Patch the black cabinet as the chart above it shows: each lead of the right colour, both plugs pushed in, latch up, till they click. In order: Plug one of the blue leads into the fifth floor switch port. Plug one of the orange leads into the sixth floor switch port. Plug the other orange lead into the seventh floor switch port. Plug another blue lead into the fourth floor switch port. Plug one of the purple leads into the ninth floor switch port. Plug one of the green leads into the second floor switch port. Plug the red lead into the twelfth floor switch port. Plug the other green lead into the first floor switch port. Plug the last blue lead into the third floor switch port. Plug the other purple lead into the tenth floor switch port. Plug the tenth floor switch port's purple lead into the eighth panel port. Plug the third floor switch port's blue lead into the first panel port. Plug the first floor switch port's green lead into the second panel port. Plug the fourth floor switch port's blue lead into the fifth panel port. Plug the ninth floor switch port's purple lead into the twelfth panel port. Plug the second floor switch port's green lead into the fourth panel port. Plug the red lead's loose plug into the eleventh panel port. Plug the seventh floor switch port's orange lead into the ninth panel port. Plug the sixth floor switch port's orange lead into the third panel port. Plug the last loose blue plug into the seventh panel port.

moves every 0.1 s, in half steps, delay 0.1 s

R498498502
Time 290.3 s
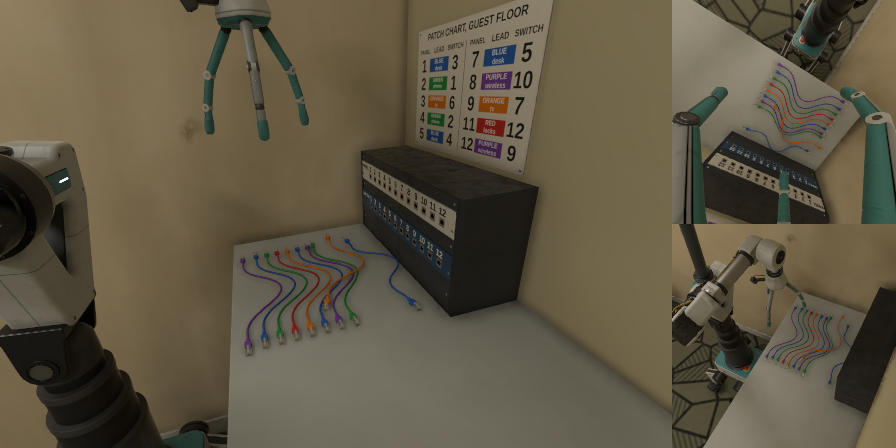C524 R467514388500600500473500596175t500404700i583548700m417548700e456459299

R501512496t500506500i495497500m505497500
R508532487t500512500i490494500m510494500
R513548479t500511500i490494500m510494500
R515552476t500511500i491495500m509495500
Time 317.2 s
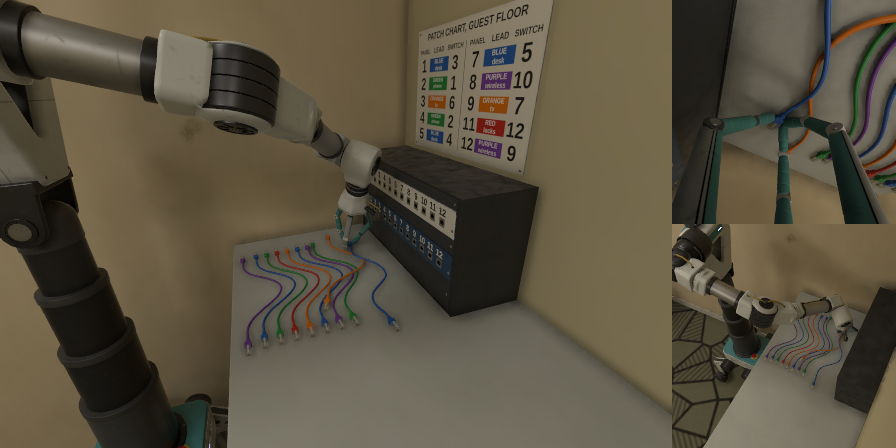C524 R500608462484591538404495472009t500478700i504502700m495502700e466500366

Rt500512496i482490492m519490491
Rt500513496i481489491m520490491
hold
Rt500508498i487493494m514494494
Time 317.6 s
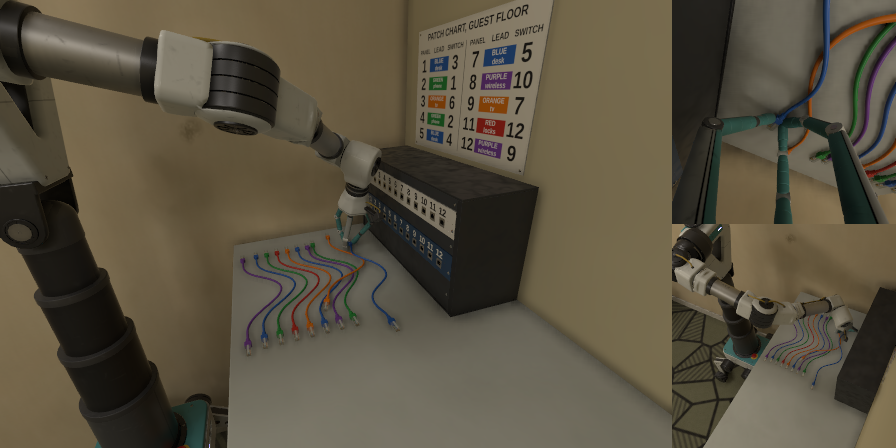C524 R500608462484591538404495472007t500479698i503501699m496500699e466500366

Ri486493494m515493494
Rt500511497i483491492m518492492
R498494502t500512496i482490491m520491491
R498486502
R498468502t500510498i484492493m517492493
R498452500t500507498i487493494m514494494
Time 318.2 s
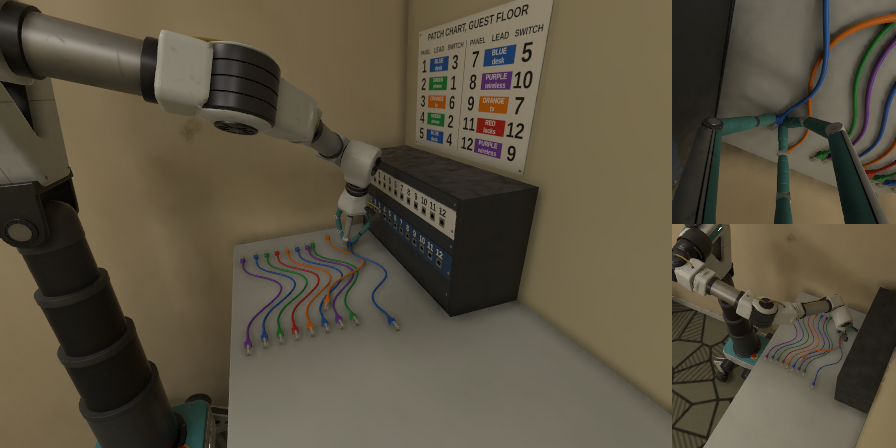C524 R500607462484591538404495472006t500480698i504502699m496501699e467499365

R499444494502510500500e518458470
R500446488506520501500t500508498
R503456478508530501500
R503464474510538499500
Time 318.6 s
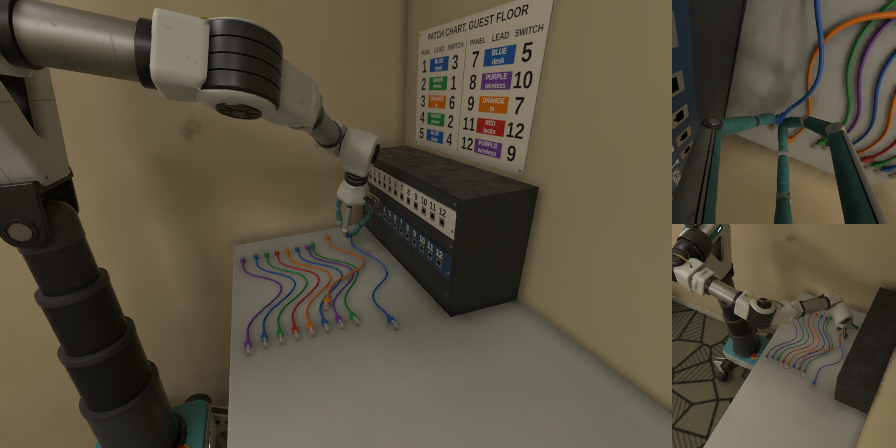C524 R501600461486591540403495476007t500479698i504501699m496501699e469493360

R504470472512542500500
R501474474512544500500e512450441
R501474474512544500500e509452449
R501474474512544498500e506472442
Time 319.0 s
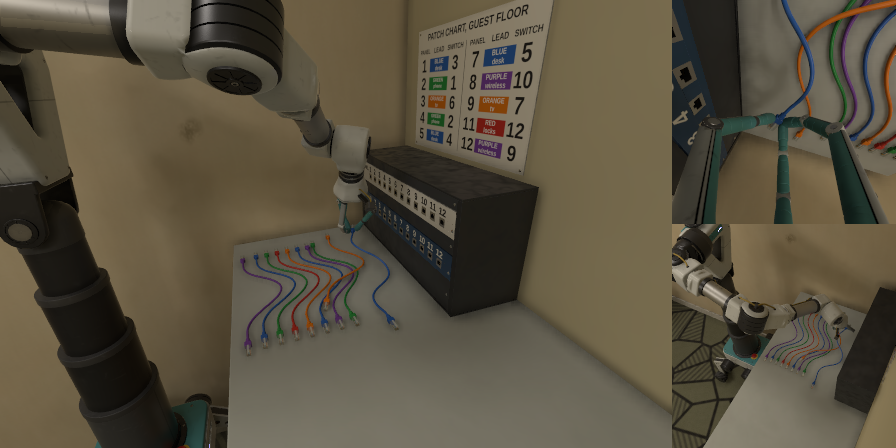C524 R503594457498587549400496502007t500479698i504501699m496501699e473483347

R501474474512544498500e501506430
R499476476512544498500
R501474478513544496500
R505474480513544494500
